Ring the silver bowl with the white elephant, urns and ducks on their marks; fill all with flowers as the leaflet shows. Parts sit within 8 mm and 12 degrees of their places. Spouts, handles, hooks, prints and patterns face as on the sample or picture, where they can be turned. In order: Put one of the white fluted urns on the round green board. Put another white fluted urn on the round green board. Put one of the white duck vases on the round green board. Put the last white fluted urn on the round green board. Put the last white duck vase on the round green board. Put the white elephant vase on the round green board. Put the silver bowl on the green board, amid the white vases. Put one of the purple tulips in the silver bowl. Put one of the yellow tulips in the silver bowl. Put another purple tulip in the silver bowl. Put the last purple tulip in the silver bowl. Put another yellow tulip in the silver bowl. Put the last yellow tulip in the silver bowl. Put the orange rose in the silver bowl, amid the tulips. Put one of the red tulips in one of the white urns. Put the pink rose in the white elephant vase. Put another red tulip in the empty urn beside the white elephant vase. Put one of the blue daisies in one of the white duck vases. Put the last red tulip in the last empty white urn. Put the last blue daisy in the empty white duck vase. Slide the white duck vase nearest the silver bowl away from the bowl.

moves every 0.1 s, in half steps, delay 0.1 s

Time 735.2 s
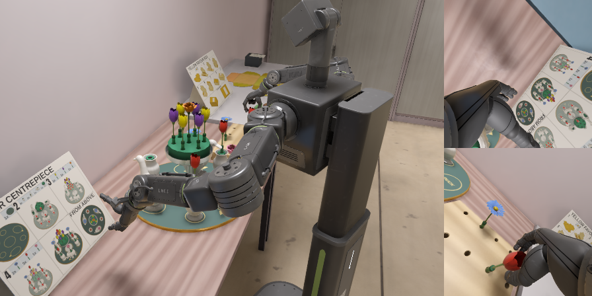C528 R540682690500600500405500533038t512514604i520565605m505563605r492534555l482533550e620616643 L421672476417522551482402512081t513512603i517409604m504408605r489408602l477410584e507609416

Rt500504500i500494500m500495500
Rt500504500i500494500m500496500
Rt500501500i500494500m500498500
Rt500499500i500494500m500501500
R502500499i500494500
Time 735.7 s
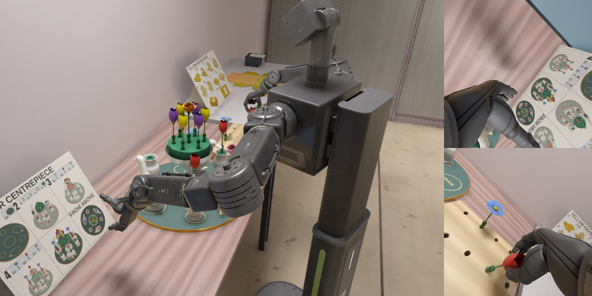C528 R540682690500600500405500533027t512518605i520557606m505558605r492534555l482533550e620616643 L421672476417522551482402512081t513512603i517409604m504408605r489408602l477410584e507609416

hold
R502490499t501507499i499498499m500497499l500500499
R502468499i499500499r500500498l500500498
R499436498t501508499i499499499
R499402496t500505499i499497499m500498500r500500498l501500498
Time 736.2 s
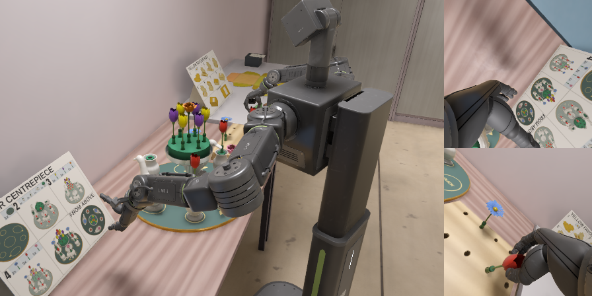C528 R540681690500600500405500533025t513518604i520554606m505558605r492534555l482533549e620615643 L421672476417522551482402512081t513512603i517409604m504408605r489408602l477410584e507609416

R494378495r500500498l501500498
R488364493i500496499e505460496
R478362488t500505499m500497499r500501498e492460502
R465364481499500498500t500506499i500496499l500501499e480456504
R448372472t500505499r500501498
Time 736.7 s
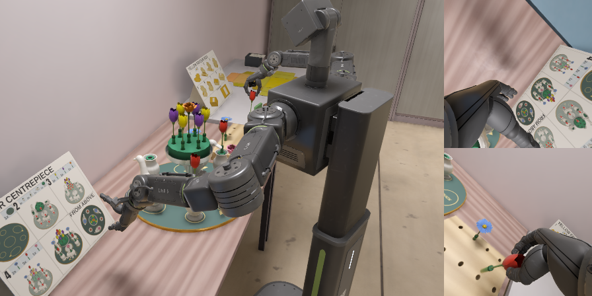C528 R538658689500600500405500533023t512519604i520554605m505557605r492534552l482533547e622609642 L421672476417521551482402512081t513512603i517409604m504408605r489408602l477410584e507609416

R430384462t500504500m500498500r500500499
R415398452i499497500
R402414443
R396430437
R390442430e415462502
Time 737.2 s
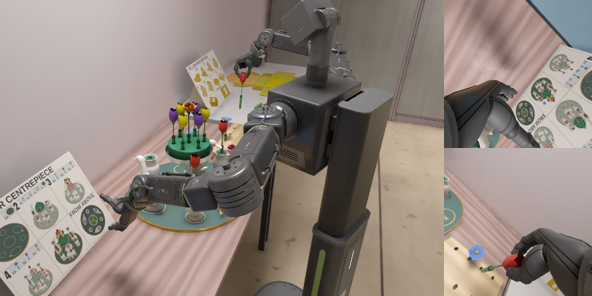C528 R523635682501600500405501533022t512520605i520553606m505556605r492535550l482534546e612601644 L421672476417522551482402512081t513512603i517409604m504408605r489408602l477410584e507609416

R388452424e412460497
R389460420t501506499i500496499m500497499e408460492
R390464418
R391470413
R392474411
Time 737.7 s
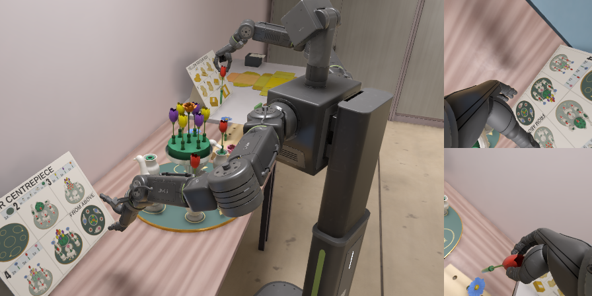C528 R500625667501600500406501533021t513520605i520552606m506556605r492535550l482534546e594593643 L421672476417522551482402512081t513512603i517409604m504408605r489408602l477410584e507609416

R394480408
R395484404e404478466
R398488401e405476459
R401490398e405478453
R403496397e406488449
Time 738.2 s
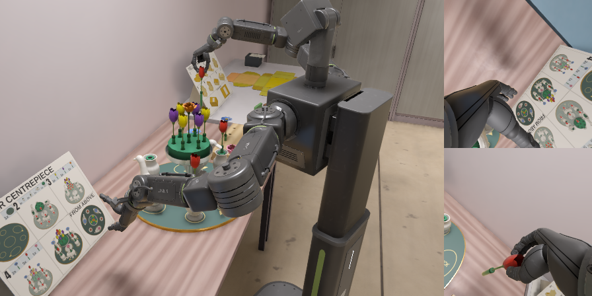C528 R477621648501600500406501533020t513521605i520552606m506555605r492535550l482534546e574588638 L421672475417522551482402512081t513512603i517409604m504408605r489408602l477410584e507609416

R406500394e404492443
R408506394e409498437
R412510390t500506499i499496499m499497499e409500431
R415516389t500507499m499496499l500500499e413504425
R419522386r500500499e414510419
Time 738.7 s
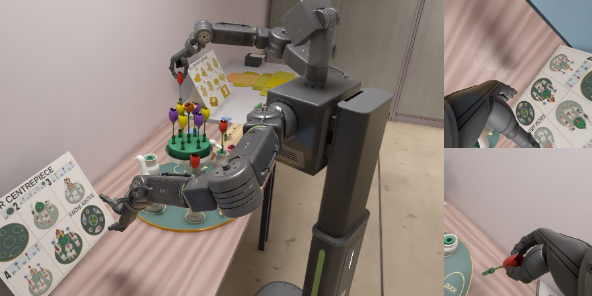C528 R457621626501600500406501533019t513521604i520551606m505555605r492535550l482534546e554586626 L421672475417522551482402512081t513512603i517409604m504408605r489408602l477410584e507609416

R423530387t500508498e417518416
R428544390e421534417
R435560394e427556421
R445578404e437570429
R454596415e448574436
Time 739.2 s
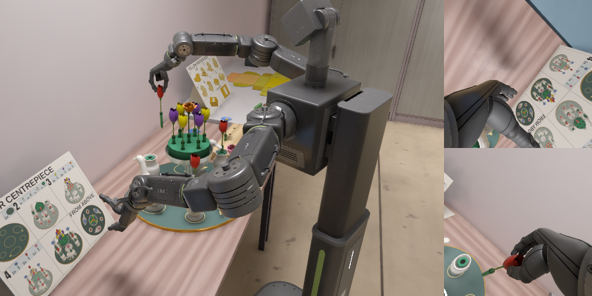C528 R441629604501600501406501533018t512522604i520551606m505554605r492535549l482534545e537591610 L421672475417522551482402512081t513512603i517409604m504408605r489408602l477410584e507609416

R466600435e459570447
R477592450e474564460
R489568470e482552474
R497540482t500505499e491528484
Rt500504499i500497499m500498499e498512492
